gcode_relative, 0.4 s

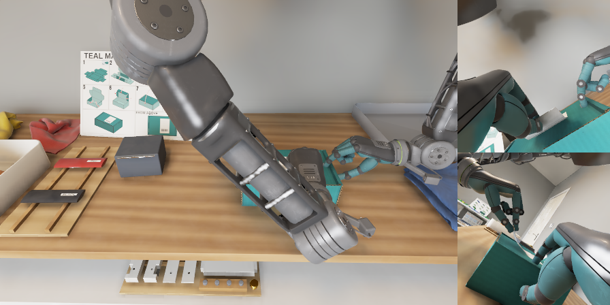R -112 -133 62, 37 61 -70, 37 59 71, 23, tips 15 21 124, 15 73 125, 6 44 74, -10 40 66. L -120 -15 108, 69 -34 -65, -58 29 -76, 0, tips 15 -40 125, 17 -51 126, 7 -44 66, -10 -40 59. Base. Camera -486 324 471, 76 -33 -55, -41 -91 -1

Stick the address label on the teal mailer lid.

T1 G91 G1 X0.0 Y0.0 Z0.0 A0.0 B0.0 C0.0 S7.8
T2 G91 G1 X12.4 Y-6.8 Z17.5
T2 M100 (middle) 0.0 0.0 -1.9
T2 M100 (ring) 0.0 -2.8 -2.1
